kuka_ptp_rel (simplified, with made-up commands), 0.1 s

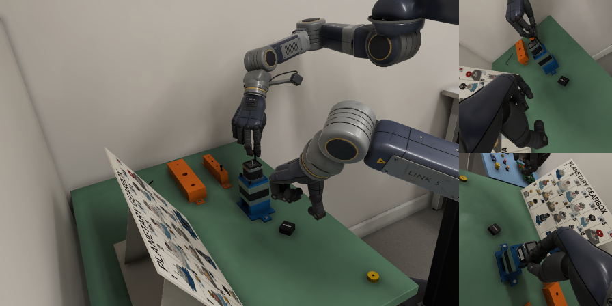R joints 81 88 -92 105 103 -51 -27, 456 -277 158, 6 2 -100, 71 71 5, 0, tips 15 40 124, 24 52 126, 6 55 125, -10 41 64, -22 40 57. L joints 23 72 -66 78 88 -78 -36, 510 1 171, 0 0 -100, -10 100 0, 27, tips 16 -18 107, 16 -76 108, 6 -44 74, -10 -40 66, -22 -39 60. Torso joints 559. Base. Camera 845 470 607, -34 -81 -47, -90 43 -9

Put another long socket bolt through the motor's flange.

L: GRIP(27.1)
